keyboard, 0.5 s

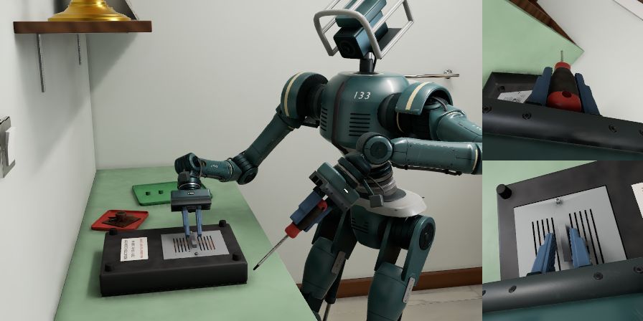R -135 563 1407, 12 74 -67, -98 -1 -18, 22. L 122 398 1053, -70 70 -12, -54 -63 -55, 31. Base. Camera 659, 0 25 97, 100 1 0

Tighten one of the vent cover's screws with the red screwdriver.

R> a1 r69 w56 k3 q6 l1 z14 L> x31
